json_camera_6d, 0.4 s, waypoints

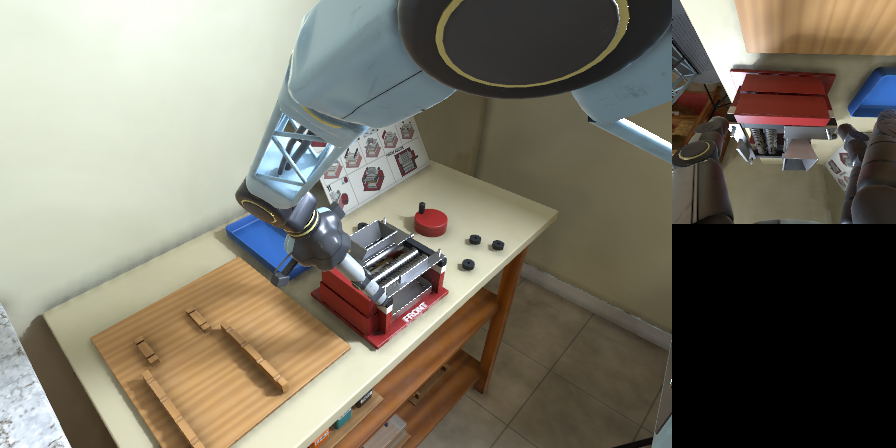R 16 90 846, 37 51 78, -67 -43 61, 151, tips 0 -88 176, 30 121 160, 0 86 178, -30 124 158. Base. Camera 697, -3 -81 -59
{"arm": {"position": [0.016, 0.090, 0.846], "rotation": [-0.644, 0.744, -0.179, -0.668, -0.433, 0.605], "gripper": 0.151, "thumb": [0.000, -0.088, 0.176], "index": [0.030, 0.121, 0.160], "middle": [0.000, 0.086, 0.178], "ring": [-0.030, 0.124, 0.158]}, "base": [0.000, 0.000, 0.000]}

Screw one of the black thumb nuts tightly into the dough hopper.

{"arm": {"position": [0.016, 0.087, 0.845], "rotation": [-0.642, 0.746, -0.177, -0.668, -0.431, 0.607], "gripper": 0.151, "thumb": [0.000, -0.088, 0.176], "index": [0.030, 0.125, 0.157], "middle": [0.000, 0.086, 0.178], "ring": [-0.030, 0.124, 0.156]}, "base": [0.000, 0.000, 0.000]}
